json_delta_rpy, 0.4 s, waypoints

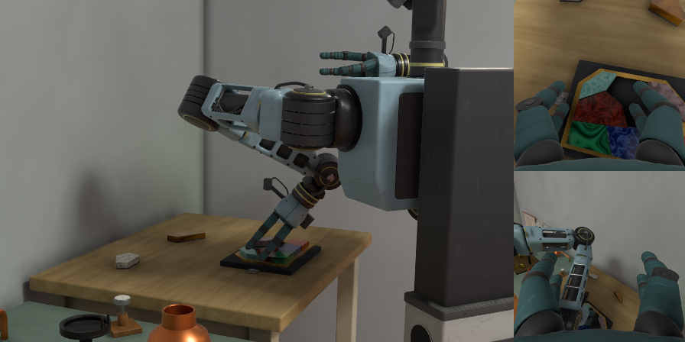R 334 31 427, 22 97 -7, 95 -20 23, 112, tips 19 -66 131, 19 66 131, -19 66 131, -19 -66 131. L 368 184 44, 34 54 -77, 82 -57 -3, 93, tips 19 55 131, 19 -55 131, -19 -54 131, -19 54 131. Base. Camera -1039 833 464, 90 -41 -16, -41 -91 1

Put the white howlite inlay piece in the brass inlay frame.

{"right": {"position": {"x": -0.2, "y": -0.3, "z": 0.1}}, "left": {"position": {"x": 16.4, "y": 54.1, "z": 30.0}, "rotation": {"roll": -0.7, "pitch": -0.1, "yaw": 17.6}, "grip": 0.57, "thumb": {"thumb_x": 0.0, "thumb_y": -14.9, "thumb_z": 1.0}, "index": {"index_x": 0.0, "index_y": 21.7, "index_z": 1.0}, "middle": {"middle_x": 0.0, "middle_y": 23.3, "middle_z": 1.0}, "ring": {"ring_x": 0.0, "ring_y": -22.2, "ring_z": 1.0}}, "base": {"forward": 0.0, "left": -0.3, "turn_left": 0.0}}
